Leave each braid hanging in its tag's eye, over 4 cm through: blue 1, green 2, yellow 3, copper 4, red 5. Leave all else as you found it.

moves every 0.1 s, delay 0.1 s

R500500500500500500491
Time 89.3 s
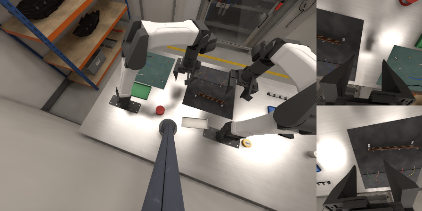C569 R601630315499600499406500535075 L533631338499600499406499534075

R498504508500497500500 L496498495500503500500
R494510520500493500481 L490494488500507500500
R490517535501488501500 L481489479501512500500
R487523546501484501487 L475484470502517500500
R486526553502483500500 L473482468502518501500
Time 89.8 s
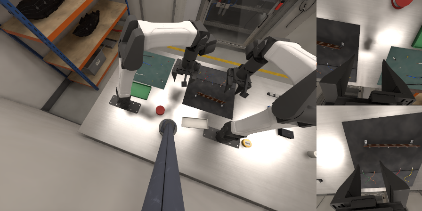C569 R599634322499600499404499527043 L530629334498600500410499543075

R485527555501482500487 L475483472501516501500
R485527555501482500500 L481488481501511501500
R485527554501482500492 L488494489
R485526550501483501500 L494497495
R487523543500485501500
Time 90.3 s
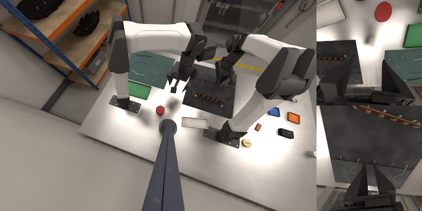C569 R594644343499600501400499504020 L522624325498600502419497558075

R491517531500489500500
R495510517
R497505507
hold
R499501501499499500494
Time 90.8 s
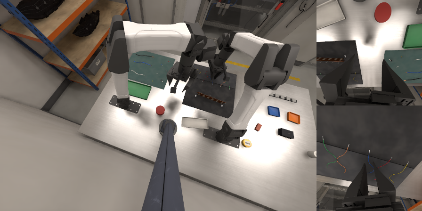C569 R590651355498600502401499490020 L522624324498600502419497558075

R500505499499502500500
R502511498499506500500
R502515496498507500500
R502514496
R502511497
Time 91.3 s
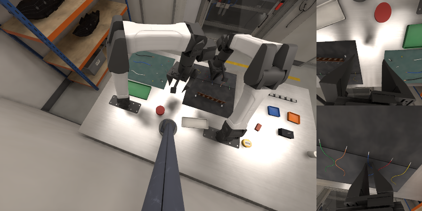C569 R591653355498600501400498495014 L522624324498600502419497558075

R501509499
R501509499500501500486
hold
hold
hold
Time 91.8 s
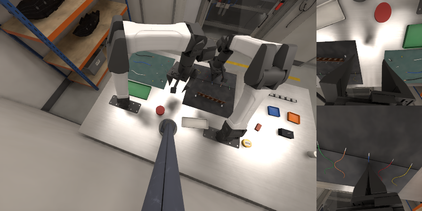C569 R591654355498600501400498496000 L522624324498600502419497558075

R502509499
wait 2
R500496499500501500500
R498484498501502500500
R500470490499506500500
R504461481498511500500
R509465469496513500500
R516476459495514500500
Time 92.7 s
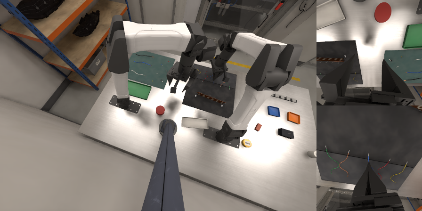C569 R591647351498600498400498502000 L522624324498600502419497558075

R522488452494514500500
R524496450494513500500
R520500453496511500500
R514502456496510500500
R507504463497508500500
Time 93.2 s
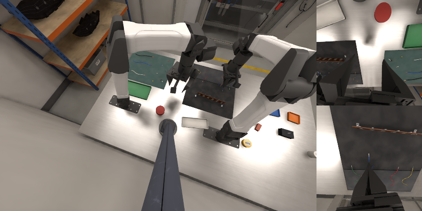C569 R598641334497600492402499519000 L522624324498600502419497558075

R501505472498506500500
R498504482
R497502490
hold
R500500498
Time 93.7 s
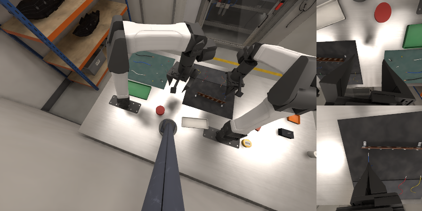C569 R599643321496599488404499528000 L522624324498600502419497558075

hold
hold
R499499498
R497499497
hold
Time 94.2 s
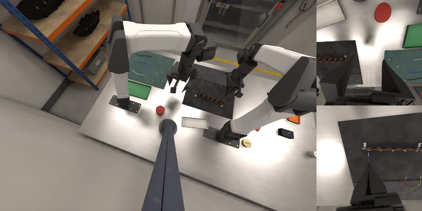C569 R599643320496599488404499528000 L522624324498600502419497558075

hold
R499500500
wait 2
R499501500
R498501500501501499500
hold
R499500500
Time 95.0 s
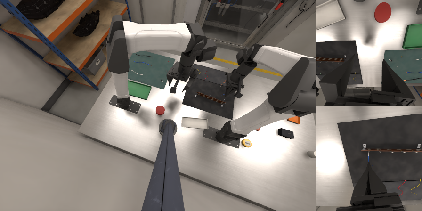C569 R599643320496599488404500528000 L522624324498600502419497558075

hold
hold
R500499499501499500500
R500499498501498500500
R499499498
R499500498500498500500
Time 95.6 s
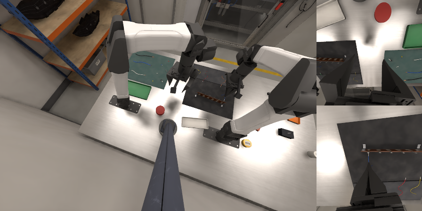C569 R598643320496599489404500529000 L522624324498600502419497558075

hold
hold
R498499496
R496500492
R495500488501498500500
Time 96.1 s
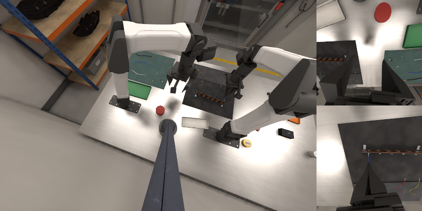C569 R598643319496599489404499527000 L522624324498600502419497558075

R495501487
R496500489501498500500
R497500493500499500524
R498500497
hold
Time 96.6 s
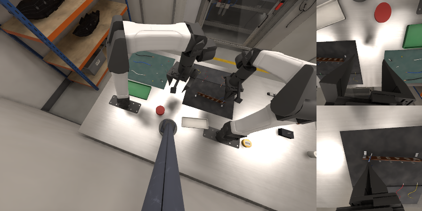C569 R596643314496599489403499525012 L522624324498600502419497558075

R499500499
hold
hold
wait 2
R498500492502500499500
R498499485503500499500
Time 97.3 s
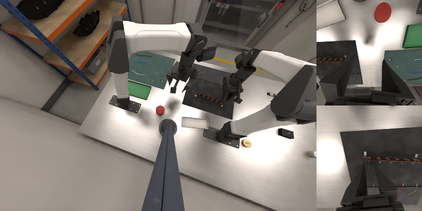C569 R596643314496599488403499525024 L522624324498600502419497558075

R498499482503500500500
R499499487503500500500
hold
R500500496
hold
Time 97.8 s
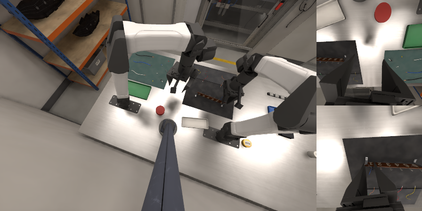C569 R595643309497600492403499525024 L522624324498600502419497558075

R500500500501500500476
hold
R501500500
hold
hold
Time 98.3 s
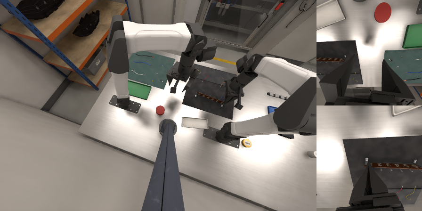C569 R595643308497600492403499525001 L522624324498600502419497558075

hold
R496500494499500500500
R491501488497501501500
R487505480495501501500
R485510477493500501500
R487512479493500501500
R491511485494500501519
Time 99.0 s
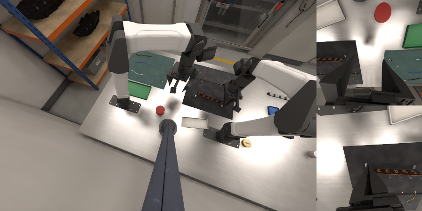C569 R592645303496599487403500526001 L522624324498600502419497558075

R495507492
R497504496498500501500
hold
R498502499
hold
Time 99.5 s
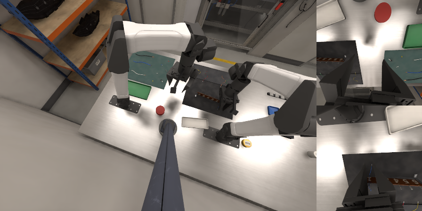C569 R590647299495598482403500526020 L522624324498600502419497558075

hold
hold
hold
hold
hold
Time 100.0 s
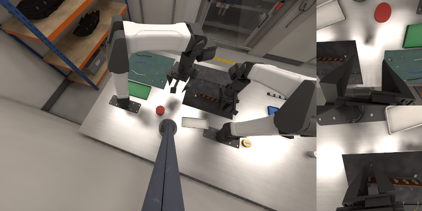C569 R590647299495598482403500526020 L522624324498600502419497558075

hold
hold
hold
hold
hold
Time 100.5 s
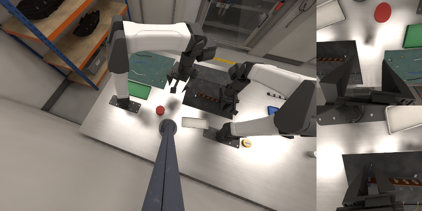C569 R590647299495598482403500526020 L522624324498600502419497558075

hold
hold
R503494505500498500500
R507485512501497500500
R513475524503494500500
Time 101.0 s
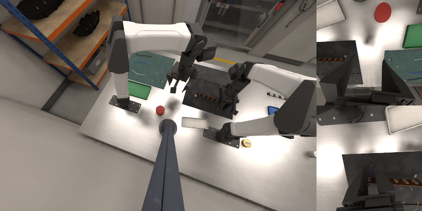C569 R590647299495598482403500525020 L522624324498600502419497558075

R520472535505492500500
R526479544506489500500
R529490548506488499500
R531502549506487499500
R531511548505487500500
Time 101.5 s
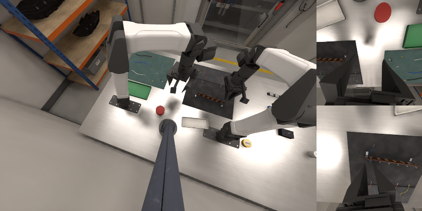C569 R597638312497599488401499515020 L522624324498600502419497558075

R530517548506487500500
R530521547506487500500
R528523546506487500500
R527524545506488500500
R523522540505489500500
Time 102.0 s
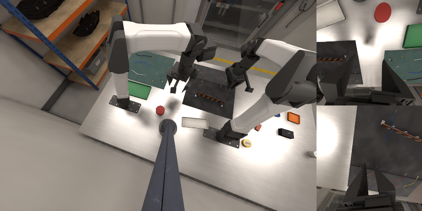C569 R611645334499600497400499493020 L522624324498600502419497558075

R519518533504491500500
R512511521
hold
hold
hold
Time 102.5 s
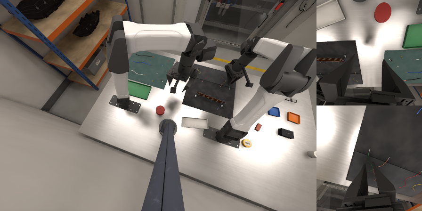C569 R618651346499600502402500482020 L522624324498600502419497558075

R502505498501499501494
R502509495500498501500
R501513493
R499513495499499501500
R499509498
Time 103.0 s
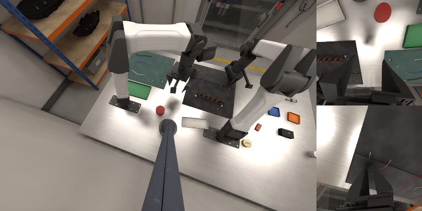C569 R618654345499600502402499480014 L522624324498600502419497558075

R500508498499500501486
hold
hold
hold
hold
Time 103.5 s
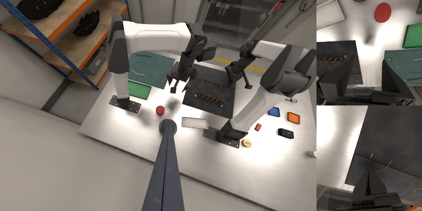C569 R618654345499600502402499480000 L522624324498600502419497558075

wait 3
R499496498500501500500
R498484497501503499500
R494474491499508499500
R489467486497512499500
R479470480496516499500
R470477475495517500500
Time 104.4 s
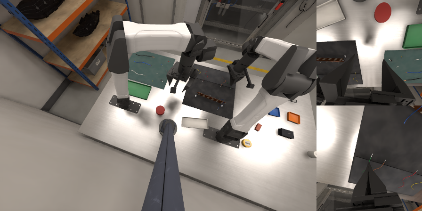C569 R616648342499600499401499488000 L522624324498600502419497558075

R462485473495517500500
R459491470494517500500
R462496471495515500500
R468500473496513500500
R476502476497510500500
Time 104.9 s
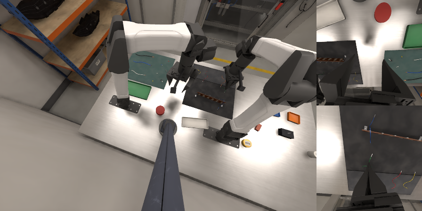C569 R601642331498600492401499512000 L522624324498600502419497558075

R483503480498507500500
R490502486
R494501491
hold
hold
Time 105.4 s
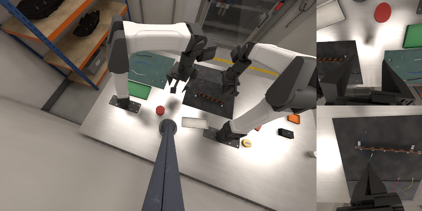C569 R594643323497599489402500522000 L522624324498600502419497558075

hold
R497501499501495501500
R496502498501492501500
R496503497500492501500
hold
hold
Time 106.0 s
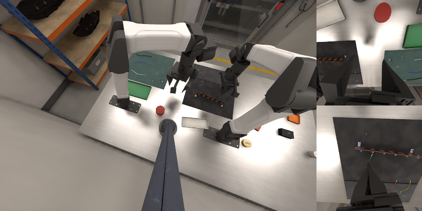C569 R593644322497599489401499516000 L522624324498600502419497558075

hold
R498501499
R498501499501499500500
R498501498
R497500497
hold
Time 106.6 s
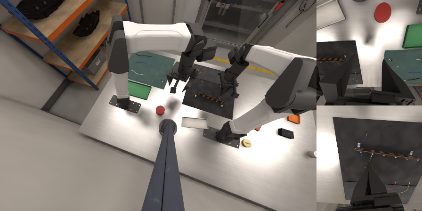C569 R593644321498599489401499514000 L522624324498600502419497558075

hold
hold
R497499497
R494499493
R493499491
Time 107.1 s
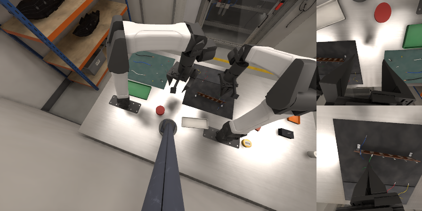C569 R592644320498599489401499514000 L522624324498600502419497558075

R493499490500501500500
R494499492
R495499495501500500524
hold
R498499499500500500500
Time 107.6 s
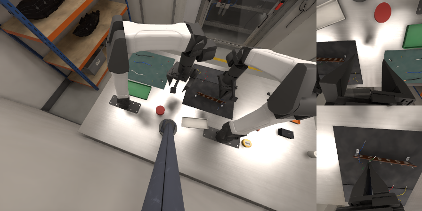C569 R590644317498599489401499514003 L522624324498600502419497558075

hold
hold
hold
R497499493501500500500
R495499486502500500500
R494498483503500500500
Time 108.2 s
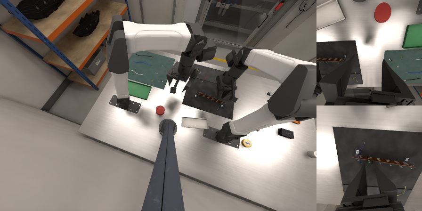C569 R589643316498599489401499514024 L522624324498600502419497558075

R496498486503500500500
R497499492503500500500
hold
hold
R499500499500500500476
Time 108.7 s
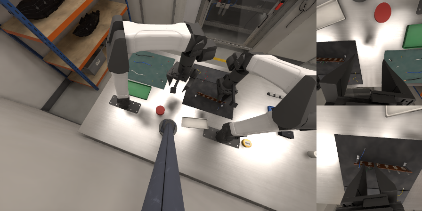C569 R588643311498600493401499514024 L522624324498600502419497558075

hold
R499500500
hold
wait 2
R496500493499500500500
R492502484497500500500
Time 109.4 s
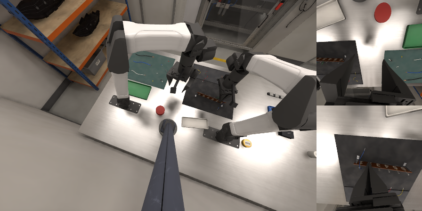C569 R588643311498600492401499514001 L522624324498600502419497558075

R487506475495500501500
R486510472494500501500
R488511475494500501500
R491511482494500500519
R495507490
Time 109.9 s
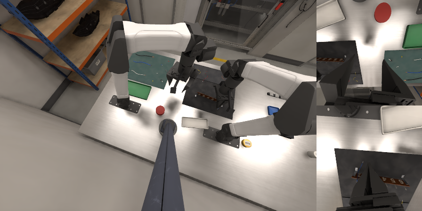C569 R583646302497599485401500513001 L522624324498600502419497558075

hold
hold
hold
hold
hold
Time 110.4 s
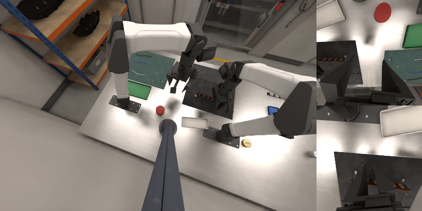C569 R583647300498598483401500513020 L522624324498600502419497558075

hold
hold
hold
hold
hold
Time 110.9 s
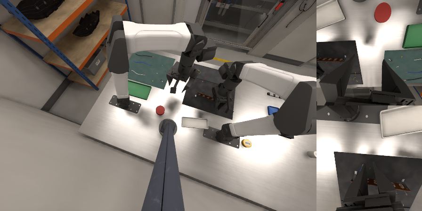C569 R583647300498598483401500513020 L522624324498600502419497558075

hold
hold
hold
hold
hold
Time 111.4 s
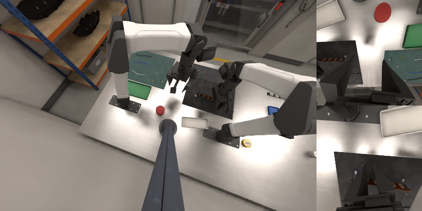C569 R583647300498598483401500513020 L522624324498600502419497558075

hold
hold
hold
hold
hold
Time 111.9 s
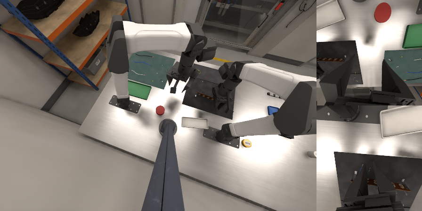C569 R583647300498598483401500513020 L522624324498600502419497558075

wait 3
R496495507500501500500
R494487517501503500500
R491478531502504500500
R488474541504505500500
R485478550504506499500
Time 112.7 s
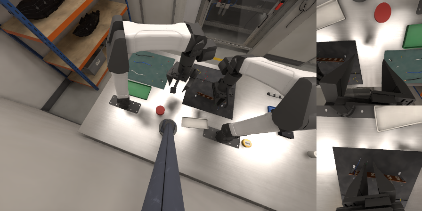C569 R581643305498599484401500516020 L522624324498600502419497558075

R483485554504507499500
R482495557504507499500
R483502559504507499500
R484510557504507499500
R484516555504507499500
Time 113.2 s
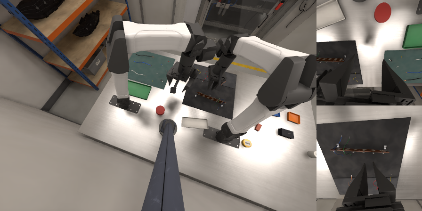C569 R574638331498600492403500526020 L522624324498600502419497558075

R483520554504507499500
R482522555504507499500
R483522553504507499500
R484521551503507499500
R486519544502506499500
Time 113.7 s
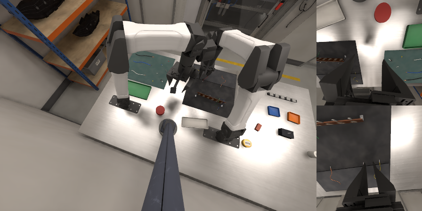C569 R568646352498600498406499535020 L522624324498600502419497558075

R488516536502505499500
R493511522
hold
hold
hold
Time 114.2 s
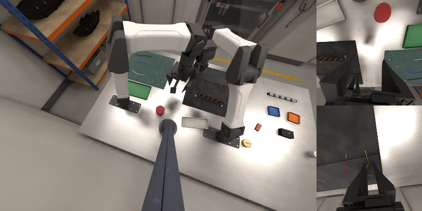C569 R564651366499600501409498541020 L522624324498600502419497558075

R500504498500499499494
R501507496501498499500
R501510495
R501509496500498500500
R500506499500499500500
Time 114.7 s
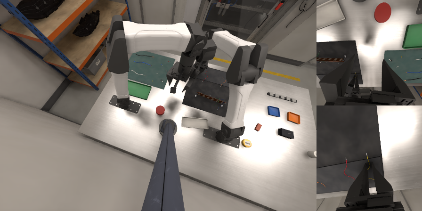C569 R564654365499600502408498540014 L522624324498600502419497558075

R500508499
R500508499500499499486
hold
hold
hold
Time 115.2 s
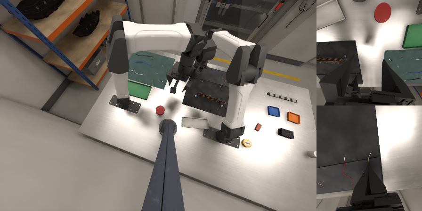C569 R563654365498600502408498539000 L522624324498600502419497558075

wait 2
R500496498500500499500
R498482497500499500500
R499468489499498500500
R501459482499496501500
R512463471498495502500
